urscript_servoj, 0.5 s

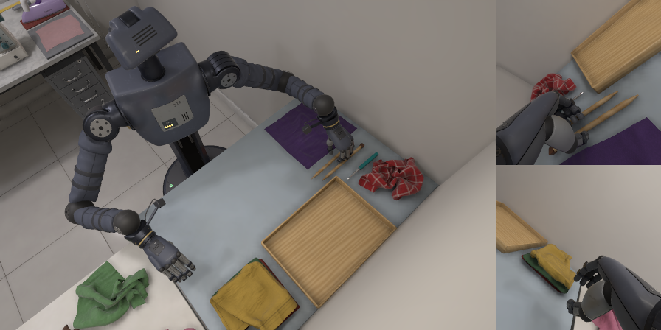R joints 32 44 -26 120 38 -57 23, 585 -176 922, 46 20 -86, 79 35 50, 35, tips 16 22 124, 21 72 125, 4 72 125, -12 72 121, -27 75 109. L joints -4 52 22 115 46 -81 18, 465 480 836, 3 1 -100, -98 -22 -3, 23, tips 15 -28 124, 21 -65 125, 4 -65 126, -13 -67 122, -27 -69 109. Torso joints 586. Base. Camera 844 -22 1835, -45 17 -88, 47 88 -8
servoj([0.5620, 0.7691, -0.4453, 2.0972, 0.6553, -0.9935, 0.3935]) # right
rq_move(162) # right
set_thumb([0.016, 0.022, 0.124]) # right
set_index([0.021, 0.072, 0.125]) # right
set_middle([0.004, 0.072, 0.125]) # right
set_ring([-0.012, 0.072, 0.121]) # right
set_little([-0.027, 0.075, 0.109]) # right
servoj([-0.0615, 0.9076, 0.3899, 1.9994, 0.8041, -1.4215, 0.3085]) # left
rq_move(195) # left
set_thumb([0.015, -0.028, 0.124]) # left
set_index([0.021, -0.065, 0.125]) # left
set_middle([0.004, -0.065, 0.126]) # left
set_ring([-0.013, -0.067, 0.122]) # left
set_little([-0.027, -0.069, 0.109]) # left
set_torso([0.586])
set_base([0.000, 0.000, 0.0000])

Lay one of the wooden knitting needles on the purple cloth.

rq_move(161) # right
set_thumb([0.015, 0.022, 0.124]) # right
set_little([-0.028, 0.074, 0.110]) # right
servoj([-0.0786, 0.8831, 0.3716, 1.9837, 0.7751, -1.3817, 0.2987]) # left
rq_move(194) # left
set_index([0.021, -0.066, 0.126]) # left
set_ring([-0.013, -0.066, 0.122]) # left
set_base([0.000, 0.000, 0.0001])
